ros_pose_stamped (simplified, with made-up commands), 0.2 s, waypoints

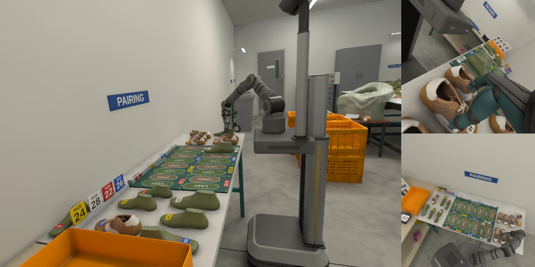R 379 -231 80, 0 0 -100, -2 100 0, 69, tips 13 -2 105, 18 80 105, 3 80 105. Base. Camera 148 1282 464, 27 -93 -24, -96 -26 -9
pose: {position: {x: 0.3786, y: -0.2311, z: 0.0803}, orientation: {x: -0.012, y: 1.000, z: 0.000, w: 0.001}}
gripper: {position: 0.0692}
thumb: {thumb_x: 0.0127, thumb_y: -0.0017, thumb_z: 0.1046}
index: {index_x: 0.0177, index_y: 0.0803, index_z: 0.1054}
middle: {middle_x: 0.0031, middle_y: 0.0800, middle_z: 0.1055}
base: {forward: 0.0000, left: 0.0000, turn_left: 0.000}

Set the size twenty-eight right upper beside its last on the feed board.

pose: {position: {x: 0.3787, y: -0.2307, z: 0.0781}, orientation: {x: -0.013, y: 1.000, z: -0.002, w: 0.002}}
gripper: {position: 0.0694}
thumb: {thumb_x: 0.0127, thumb_y: -0.0014, thumb_z: 0.1046}
index: {index_x: 0.0176, index_y: 0.0802, index_z: 0.1054}
middle: {middle_x: 0.0032, middle_y: 0.0801, middle_z: 0.1054}
base: {forward: 0.0001, left: -0.0001, turn_left: 0.000}
